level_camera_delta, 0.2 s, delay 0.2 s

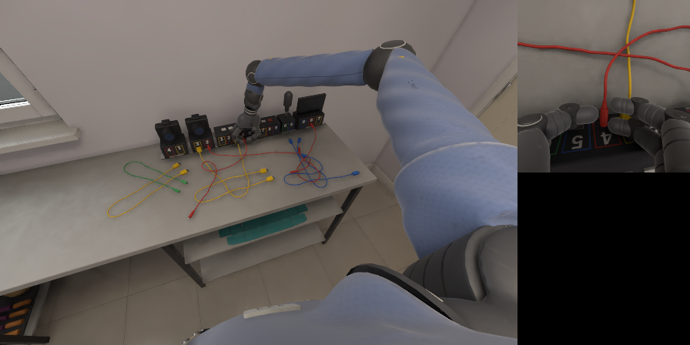R -75 678 803, -20 98 5, -94 -18 -27, 13, tips 0 -19 159, 15 17 160, -15 17 159. Base. Head -19 49. Camera 719, 0 76 65, 100 0 0

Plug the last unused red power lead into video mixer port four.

R504495486497498493501t500500500i500500500m500503501 B500500500
